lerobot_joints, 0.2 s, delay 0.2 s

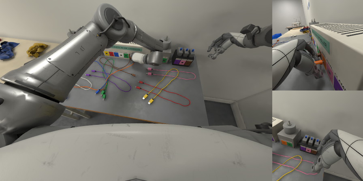R joints 9 75 13 115 -107 76 -133, 524 -395 1051, 9 33 -94, 97 -26 0, 13, tips 16 30 122, 18 71 124, 7 47 80, -11 43 72. L joints 97 2 -119 58 -109 90 -10, 693 3 854, 55 14 -82, -14 -96 -26, 1, tips 18 -38 121, 20 -64 123, 7 -48 67, -11 -47 60. Torso joints 711. Base. Head 0 62. Camera 119 -3 1391, 47 0 -88, 0 -100 0
{"right_j1.pos": 8.7, "right_j2.pos": 74.8, "right_j3.pos": 12.8, "right_j4.pos": 115.2, "right_j5.pos": -106.6, "right_j6.pos": 75.6, "right_j7.pos": -133.5, "right_grip.pos": 13, "right_thumb_x.pos": 16.2, "right_thumb_y.pos": 29.7, "right_thumb_z.pos": 122.3, "right_index_x.pos": 17.8, "right_index_y.pos": 70.9, "right_index_z.pos": 123.7, "right_middle_x.pos": 6.6, "right_middle_y.pos": 47.1, "right_middle_z.pos": 80.3, "right_ring_x.pos": -10.7, "right_ring_y.pos": 43.5, "right_ring_z.pos": 71.9, "left_j1.pos": 97.3, "left_j2.pos": 1.7, "left_j3.pos": -118.7, "left_j4.pos": 57.9, "left_j5.pos": -109.2, "left_j6.pos": 89.9, "left_j7.pos": -9.9, "left_grip.pos": 1, "left_thumb_x.pos": 17.7, "left_thumb_y.pos": -38.4, "left_thumb_z.pos": 121.5, "left_index_x.pos": 19.9, "left_index_y.pos": -63.5, "left_index_z.pos": 123.3, "left_middle_x.pos": 7.1, "left_middle_y.pos": -48.5, "left_middle_z.pos": 67.4, "left_ring_x.pos": -10.9, "left_ring_y.pos": -46.7, "left_ring_z.pos": 60.1, "t1.pos": 711.5, "forward.pos": 0.0, "left.pos": 0.0, "turn_left.pos": 0.0, "pan.pos": -0.1, "tilt.pos": 61.9}

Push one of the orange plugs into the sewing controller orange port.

{"right_j1.pos": 8.7, "right_j2.pos": 74.8, "right_j3.pos": 12.8, "right_j4.pos": 115.1, "right_j5.pos": -106.6, "right_j6.pos": 75.6, "right_j7.pos": -133.5, "right_grip.pos": 12, "right_thumb_x.pos": 16.0, "right_thumb_y.pos": 29.5, "right_thumb_z.pos": 122.3, "right_index_x.pos": 17.6, "right_index_y.pos": 70.9, "right_index_z.pos": 123.7, "right_middle_x.pos": 6.5, "right_middle_y.pos": 47.2, "right_middle_z.pos": 80.7, "right_ring_x.pos": -10.4, "right_ring_y.pos": 43.5, "right_ring_z.pos": 71.8, "left_j1.pos": 97.1, "left_j2.pos": 1.4, "left_j3.pos": -118.7, "left_j4.pos": 56.8, "left_j5.pos": -109.3, "left_j6.pos": 89.6, "left_j7.pos": -10.8, "left_grip.pos": 0, "left_thumb_x.pos": 20.3, "left_thumb_y.pos": -67.7, "left_thumb_z.pos": 106.4, "left_index_x.pos": 25.0, "left_index_y.pos": -34.6, "left_index_z.pos": 103.3, "left_middle_x.pos": 7.1, "left_middle_y.pos": -48.5, "left_middle_z.pos": 68.4, "left_ring_x.pos": -10.9, "left_ring_y.pos": -46.8, "left_ring_z.pos": 60.6, "t1.pos": 711.5, "forward.pos": 0.0, "left.pos": 0.0, "turn_left.pos": 0.0, "pan.pos": -0.1, "tilt.pos": 61.9}
